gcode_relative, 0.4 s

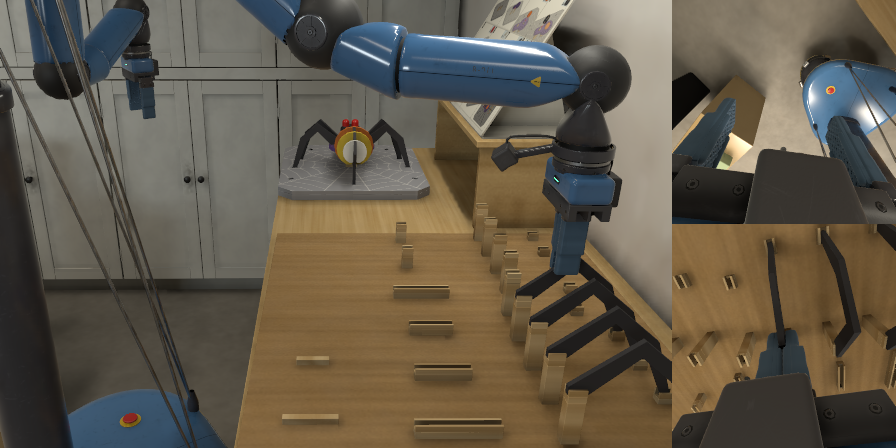R 449 -680 121, 0 1 -100, -54 -84 0, 5. L 270 420 126, 0 1 -100, 0 -100 -1, 94. Base. Camera -185 -1131 470, 51 77 -38, 84 -55 1

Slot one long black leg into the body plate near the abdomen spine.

T1 G91 G1 X1.7 Y14.0 Z52.4 A0.1 B-0.2 C0.4 S0.3
